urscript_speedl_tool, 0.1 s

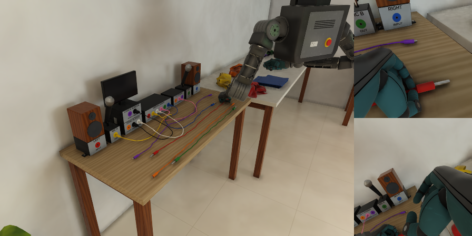R 638 478 1691, -85 44 -30, -40 -15 90, 9, tips 18 30 106, 18 64 108, 7 43 75, -10 40 66. L 367 731 1671, 28 88 38, 81 0 -59, 0, tips 18 -36 106, 20 -53 107, 6 -43 71, -10 -40 63. Base. Camera 726, 0 46 89, 100 1 0

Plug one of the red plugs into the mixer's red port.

speedl(in_tool([0.000, 0.000, 0.000, 0.00, 0.00, 0.00]), a=5) # right
rq_move(231) # right
set_thumb([0.000, 0.000, 0.000]) # right
set_index([0.000, 0.000, 0.000]) # right
set_middle([0.000, 0.000, 0.000]) # right
set_ring([0.000, 0.000, 0.000]) # right
speedl(in_tool([0.009, 0.000, -0.020, 0.00, 0.00, 0.00]), a=5) # left
rq_move(255) # left
set_thumb([0.000, 0.000, 0.000]) # left
set_index([0.000, 0.000, 0.000]) # left
set_middle([0.000, 0.000, -0.010]) # left
set_ring([0.000, 0.000, 0.000]) # left
set_base([0.000, 0.000, 0.00])
